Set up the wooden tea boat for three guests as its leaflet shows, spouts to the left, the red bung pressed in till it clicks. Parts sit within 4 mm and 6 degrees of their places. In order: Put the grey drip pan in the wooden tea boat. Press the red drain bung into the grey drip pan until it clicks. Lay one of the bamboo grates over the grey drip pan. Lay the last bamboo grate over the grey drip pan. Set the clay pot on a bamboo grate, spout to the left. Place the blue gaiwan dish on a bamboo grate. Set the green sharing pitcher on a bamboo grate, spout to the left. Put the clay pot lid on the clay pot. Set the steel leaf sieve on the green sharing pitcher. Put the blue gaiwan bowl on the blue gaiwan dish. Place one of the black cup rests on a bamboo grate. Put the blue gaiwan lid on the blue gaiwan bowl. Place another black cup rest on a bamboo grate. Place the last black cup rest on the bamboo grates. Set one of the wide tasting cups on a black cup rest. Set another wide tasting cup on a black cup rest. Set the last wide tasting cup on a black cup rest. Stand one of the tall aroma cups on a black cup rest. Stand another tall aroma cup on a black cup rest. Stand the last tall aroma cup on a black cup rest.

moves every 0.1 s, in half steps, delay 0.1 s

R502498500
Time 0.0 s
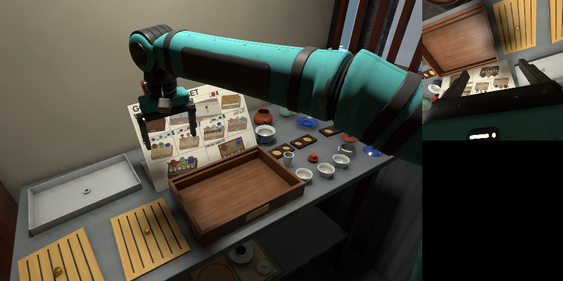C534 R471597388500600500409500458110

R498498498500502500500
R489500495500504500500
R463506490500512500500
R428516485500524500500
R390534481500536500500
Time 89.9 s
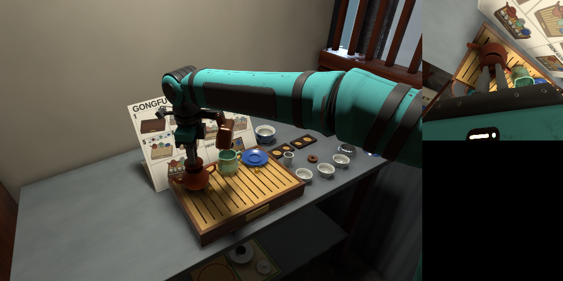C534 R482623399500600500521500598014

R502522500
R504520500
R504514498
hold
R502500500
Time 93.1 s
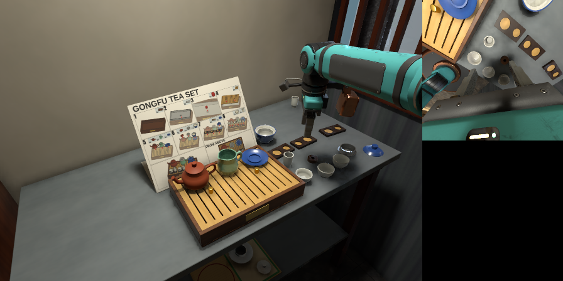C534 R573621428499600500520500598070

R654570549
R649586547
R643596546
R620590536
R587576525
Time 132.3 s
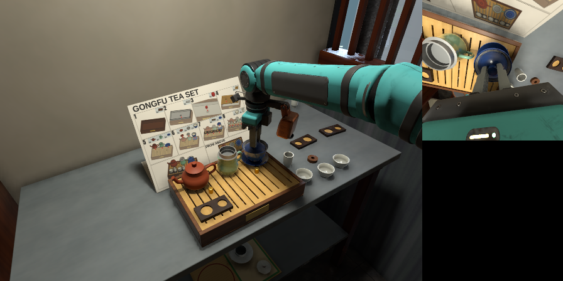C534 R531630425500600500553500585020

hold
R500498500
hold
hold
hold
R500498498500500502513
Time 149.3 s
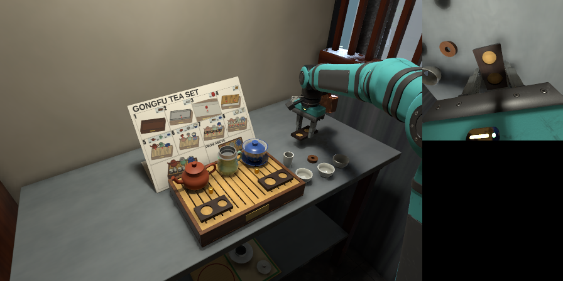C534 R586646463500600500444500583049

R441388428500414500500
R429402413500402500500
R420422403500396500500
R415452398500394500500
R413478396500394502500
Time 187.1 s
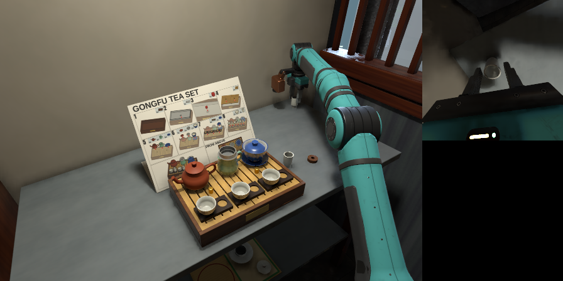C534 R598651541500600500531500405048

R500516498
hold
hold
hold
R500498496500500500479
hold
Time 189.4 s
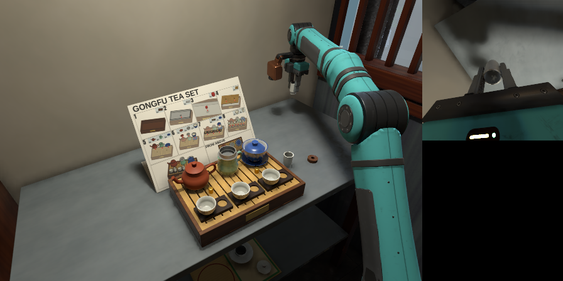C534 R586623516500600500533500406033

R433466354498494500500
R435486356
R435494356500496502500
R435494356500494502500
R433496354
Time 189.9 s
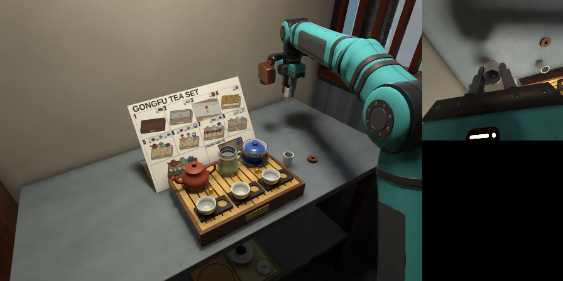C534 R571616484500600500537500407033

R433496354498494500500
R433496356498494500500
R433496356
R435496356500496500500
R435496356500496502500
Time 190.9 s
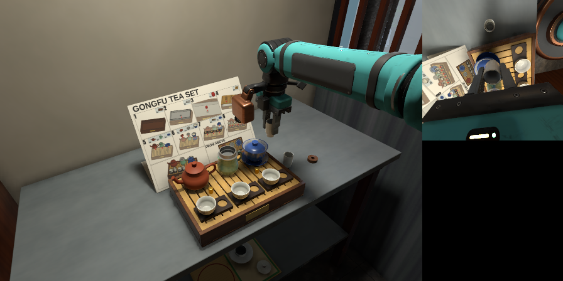C534 R541616419500600501544500410033

R438506365498496502500
R444518377
R458536406
R472548439
R487542471
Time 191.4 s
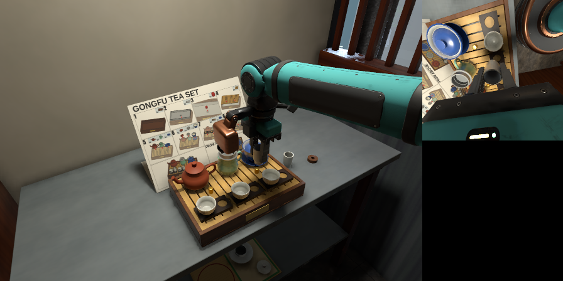C534 R528619391500600500547500412033

R495528488
hold
hold
hold
R500498498
hold
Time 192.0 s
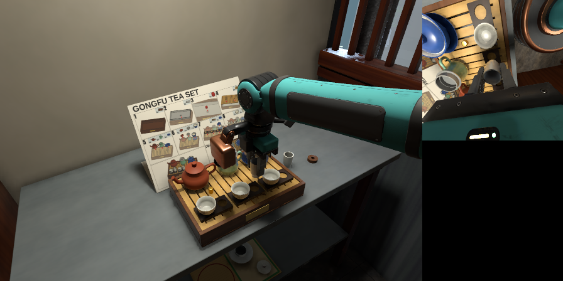C534 R526626387499600500547500412033

hold
R502500500
hold
hold
hold
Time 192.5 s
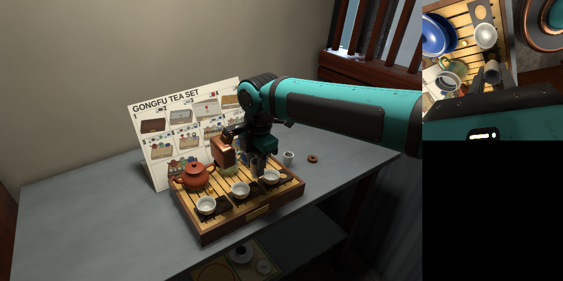C534 R526626388499600500547500412033

R500506500
R498516502502498500500
R498530502
R500538500
R502542498500500502500
R502540498
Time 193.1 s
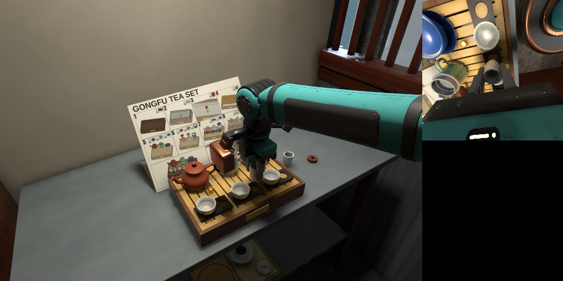C534 R526631388500600500548500412033

R502534498
R502530498
R500522498
R500516500
R500510500
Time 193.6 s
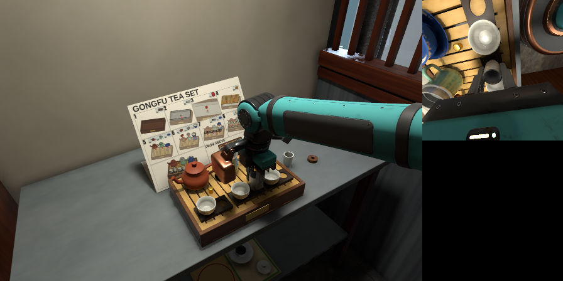C534 R526639388499600500547501412033

hold
hold
R502500498
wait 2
R502500498500500500511
hold
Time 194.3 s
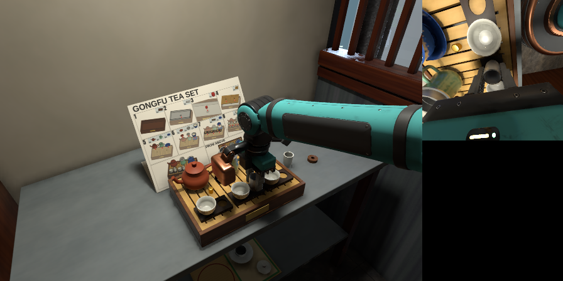C534 R526640388499600501548501412033

hold
hold
R500492498
R500482498
R502460500
R504432502
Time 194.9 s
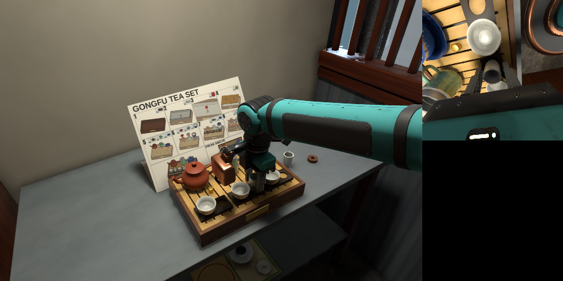C534 R526640388499600500548501412044

R513414511500494500500
R527416529500484500500
R550438555500472500503
R575466585500460498500
R593488605500450498500
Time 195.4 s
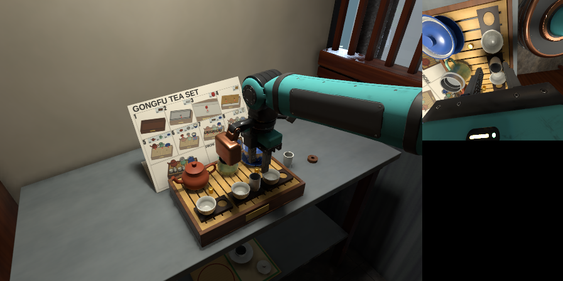C534 R530624393499600500555501416047

R604500616500444498500
R606510618502444498500
R606524618502444498500
R593544603502452498500
R575566583502460498500
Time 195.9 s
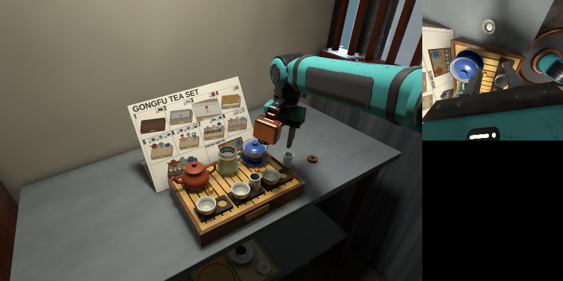C534 R552624418499600500584501445047

R548576554502474498500
R525576526502486498500
R509562509
R502540500
R500520500
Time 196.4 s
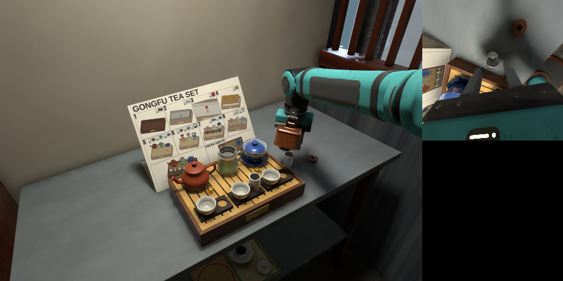C534 R562640430499600500593501463047

R500506498
hold
hold
R500510498
R500524498
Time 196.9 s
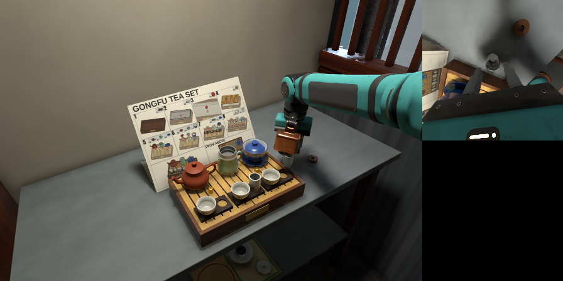C534 R562642430500600500593500463047

R500540498
R500544500
R500544498
R500536498
R500524498
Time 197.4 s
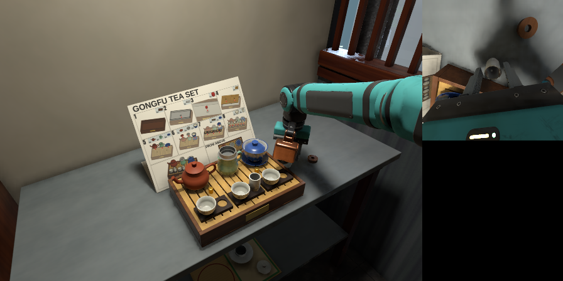C534 R562651430500600500593500463047

R500516498
hold
hold
hold
R502498498500500500480
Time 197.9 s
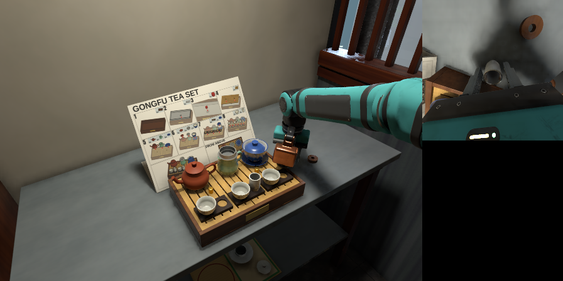C534 R562655430500600500593500463047

hold
hold
R500498498
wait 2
R500488498
R500472498
R500442498
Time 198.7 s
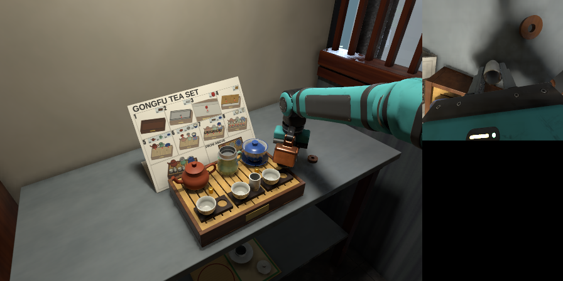C534 R562655430500600500593500463032

R500414498
R498394496
R493386491500502500500
R473386473500510500500
R449392451500518500500
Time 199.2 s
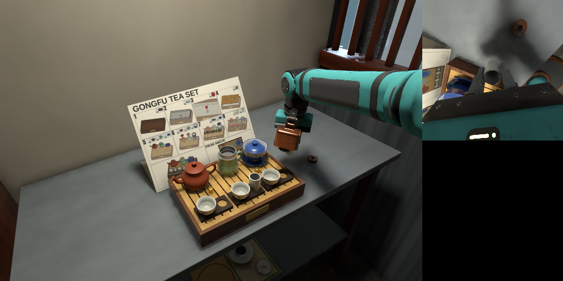C534 R562636429500600500593500462032

R418410424500528500500
R396434404500534500500
R383464393500538500500
R380484387500538502500
R378496388498538502500
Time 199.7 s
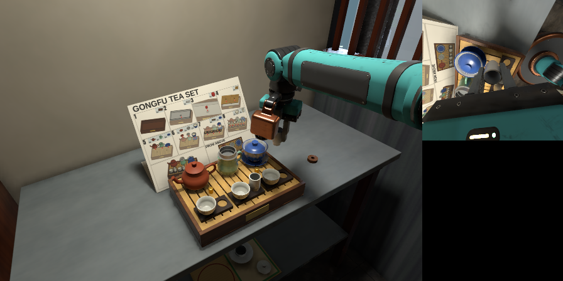C534 R544618413501600501583500444032

R378502388498540502500
R378510388498540502500
R380522387498540502500
R389534395498536504500
R403538409500532504500
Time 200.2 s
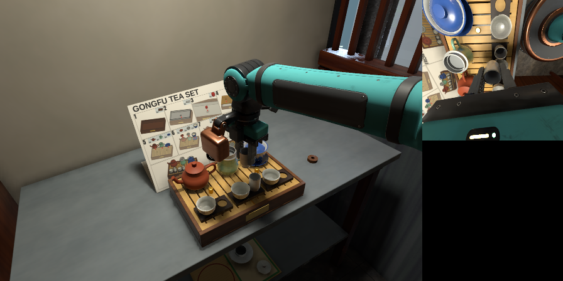C534 R520619391501600500564500423032

R431534435500524502500
R458522460498514502500
R482510482498506502500
hold
hold
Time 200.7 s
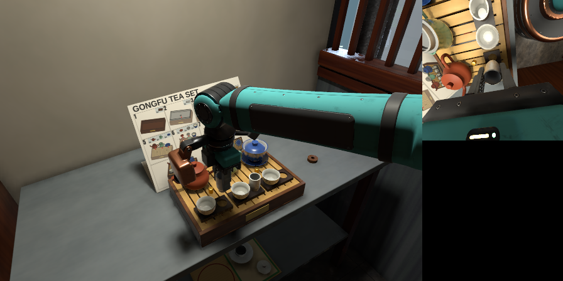C534 R502626375500600500548500412032

hold
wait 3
R504498500
hold
hold
hold
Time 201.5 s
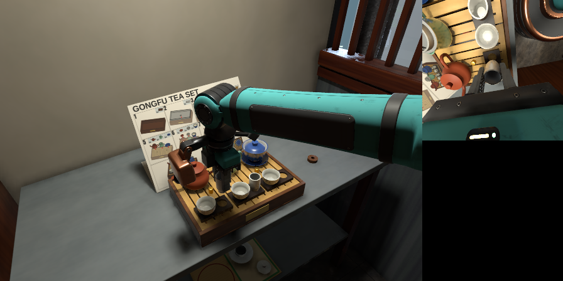C534 R502626375500600500547500412032

R500506498
R500516498
R500528500
R500536500
R500540500
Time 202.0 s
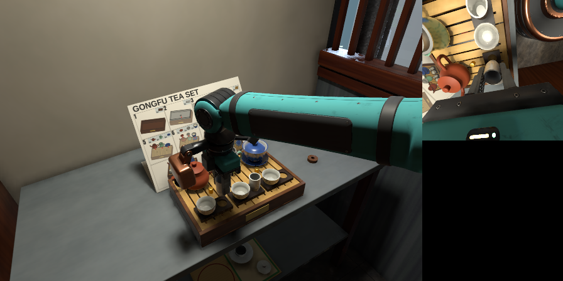C534 R502630375500600500547500412032

R502540498
R502534498
R502528498
R502522500
R502516500
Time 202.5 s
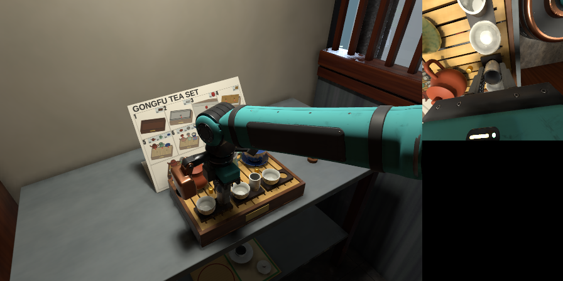C534 R502638375500600500547500412032

R502508500
hold
R502500498
hold
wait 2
R502498498500500500512
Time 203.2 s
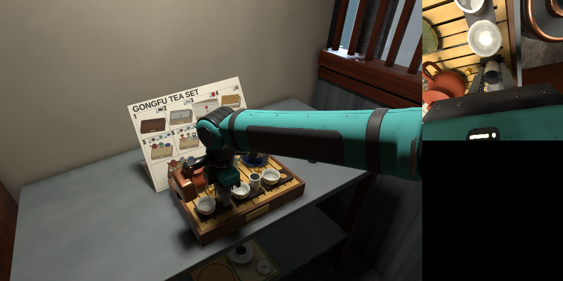C534 R502640375500600500547500412032

hold
hold
R500498500
R500492500
R502484500
R504462498
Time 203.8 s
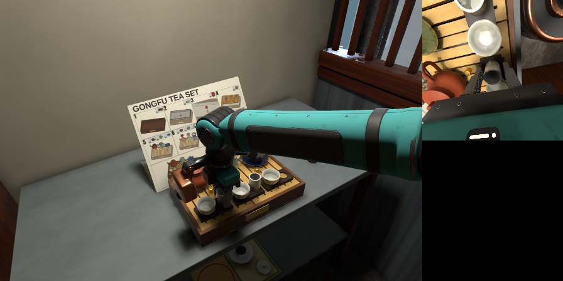C534 R502640375500600500547500412044

R504434496
R511414485500504500500
R521410470500508498500
R546424457502518498500
R576452454502532496500
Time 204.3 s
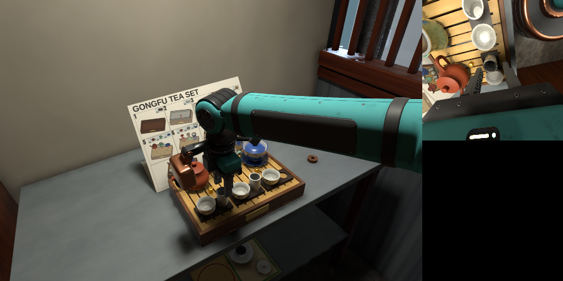C534 R503627373500600500546500411044

R598476478503548494500
R608492517501562490500
R602498558501574488500
R591500585499584488500
R578498601499590486503
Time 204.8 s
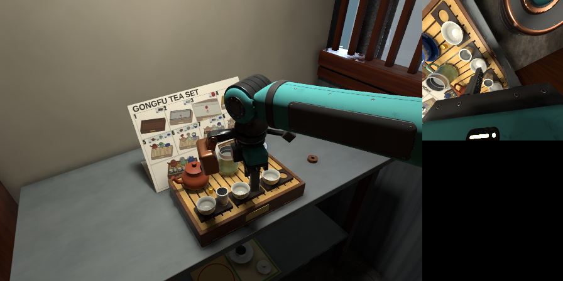C534 R523620372505600500509500400044

R569498610498594484500
R560498615496594484500
R552498615494594484500
R544498618491594487500
R538500619491594489500
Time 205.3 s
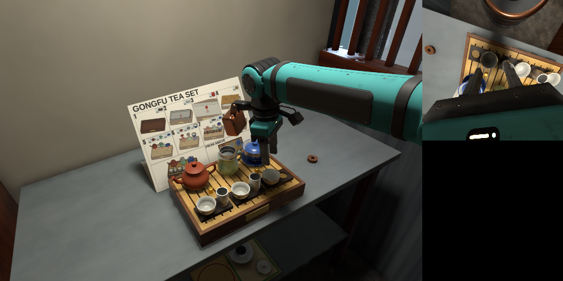C534 R538620396512599490441499419047

R532500621489594491500
R526498620489594493500
R520498623487594495500
R514498623486594497500
R508498624486594499500
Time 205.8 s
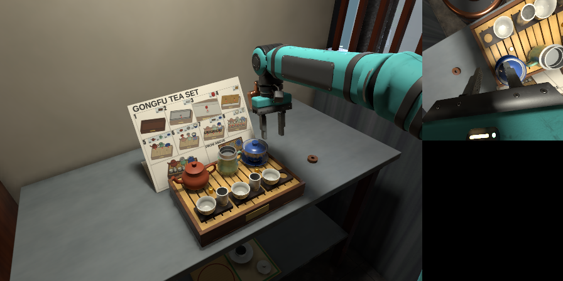C534 R545620423505596474402499480047

R503498626486594501500
R497498627486594503500
R491498628486594505500
R483498628489594507500
R475498629491594509500
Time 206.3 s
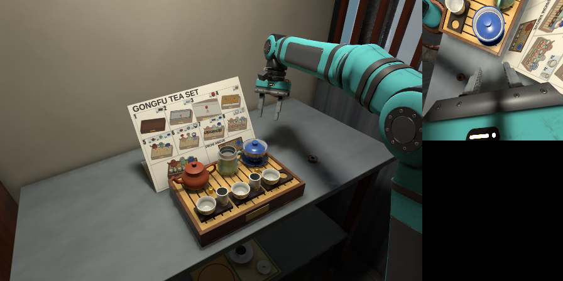C534 R546620451481593468414500551047

R467504630493594511500
R459514629493594513500
R448530628495594515500
R438548623499590514500
R425562614501582512500
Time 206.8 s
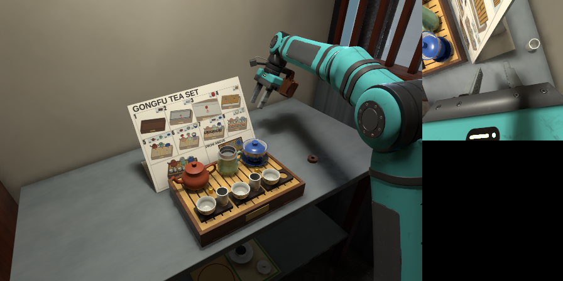C534 R538622481455588485471501596047

R412570603503570512500
R408570586503556510500
R410560565503542506500
R426542540502528504500
R450522521504516502500
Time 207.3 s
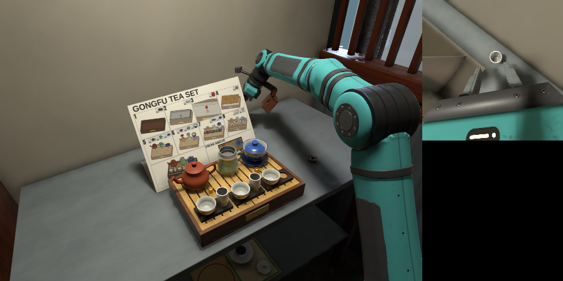C534 R520637504448584511522501598047

R473508507
R490500499
hold
hold
hold
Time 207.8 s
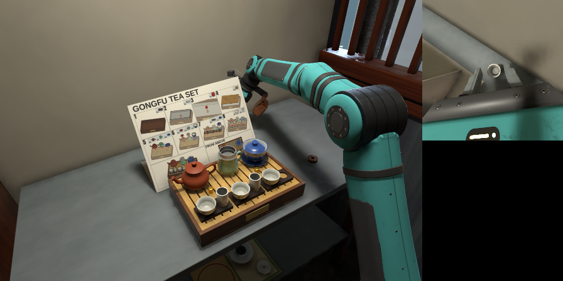C534 R514641507448584516529500596047

hold
hold
R498496496
hold
R498496496
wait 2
R500512498
R502528498
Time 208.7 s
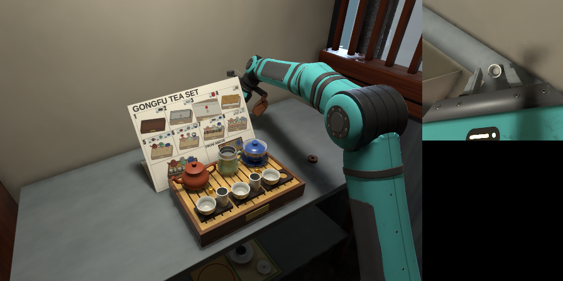C534 R514641507448584516529500596047

R502544498
R502546498
R500538498
R500526498
R500512498
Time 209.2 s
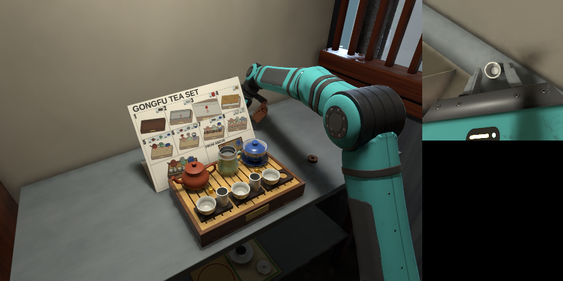C534 R514648507448584516529500596047

R500504498
hold
R500498498500500500480
hold
hold
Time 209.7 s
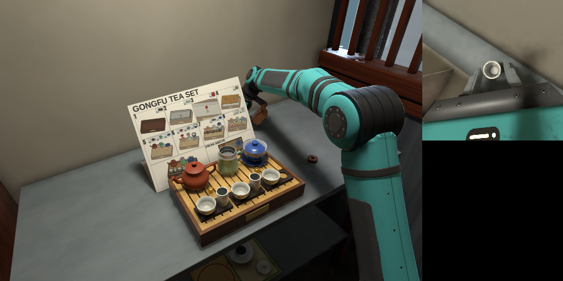C534 R514652507448584516529500596039

hold
hold
R500498498500500500494
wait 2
R500488498
R500474498
R506442497
R520416494500498500500
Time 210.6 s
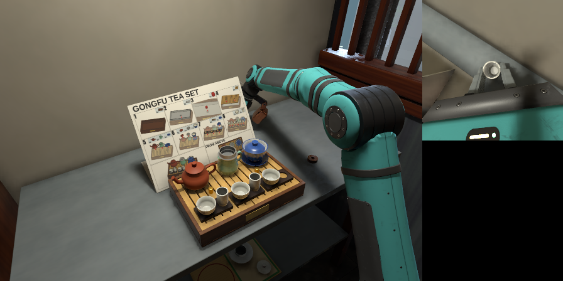C534 R514649507448584516529500596032

R547396485500496500500
R572388473500494500500
R590388451500490500500
R593390426500488500500
R585404403500486500500
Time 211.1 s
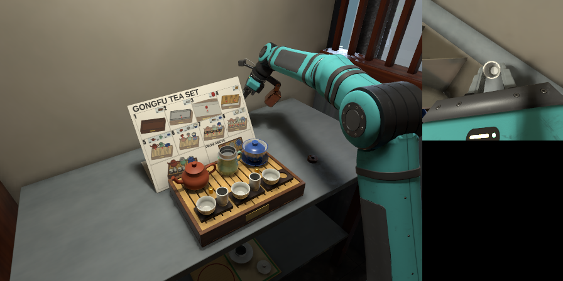C534 R527627501447584513524500597032

R571424388500486500500
R556456378500484500500
R546480373500484500500
R535494368498484498500
R527498367498484498500
